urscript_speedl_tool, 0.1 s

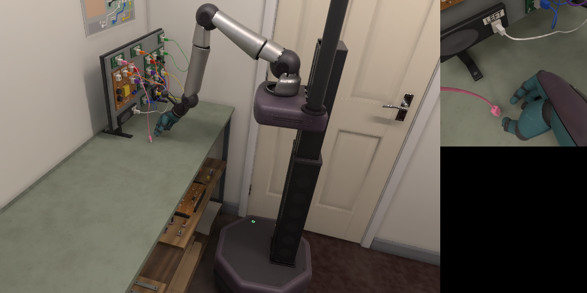R -245 777 1326, -47 76 -44, -37 28 88, 14, tips 15 26 124, 15 67 125, 7 43 74, -10 41 66, -21 39 59. Base. Camera 1667, 4 53 85, 100 -7 0

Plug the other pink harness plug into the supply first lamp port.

speedl(in_tool([0.046, -0.011, 0.051, -0.23, -0.22, -0.11]), a=5)
rq_move(218)
set_thumb([0.000, 0.000, 0.000])
set_index([0.000, 0.000, 0.000])
set_middle([0.000, 0.000, 0.000])
set_ring([0.000, 0.000, 0.000])
set_little([0.000, 0.000, 0.000])
set_base([0.000, 0.000, 0.00])
